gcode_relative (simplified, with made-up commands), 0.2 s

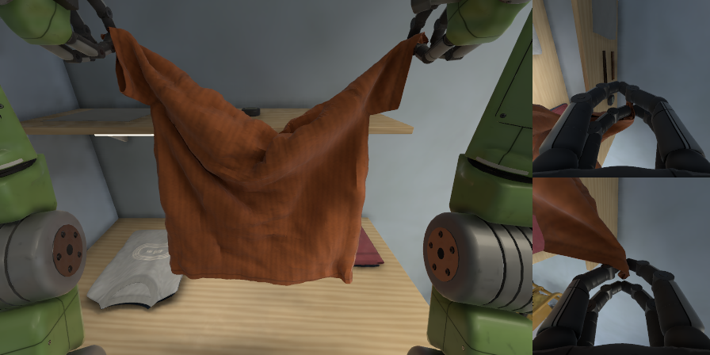R 562 -268 700, 95 -8 -31, 32 7 95, 0, tips 18 -4 147, 18 11 148, -18 4 146, -18 -5 146. L 563 278 699, 95 0 -31, 31 0 95, 0, tips 18 1 146, 18 -7 148, -18 8 141, -18 23 144. Base. Head 0 26. Camera 126 0 660, 90 0 -44, 0 -100 0

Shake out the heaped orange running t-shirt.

G4 P0
